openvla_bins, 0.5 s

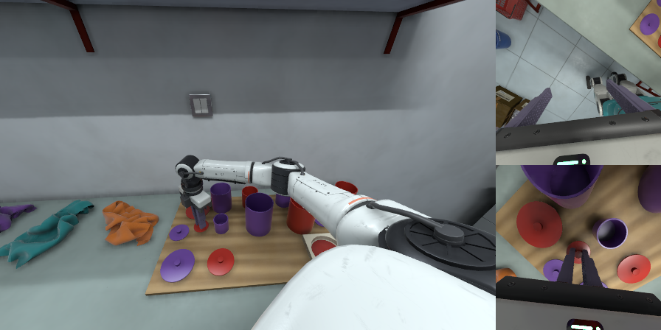R -185 228 648, 0 86 51, 74 35 -57, 16. L -394 213 -29, 0 86 51, 68 -38 63, 128. Base. Head -47 31. Camera 580, 0 -86 -51

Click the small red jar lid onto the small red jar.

165 73 98 128 128 128 0 128 128 128 128 128 128 255 128 128 128 128 128
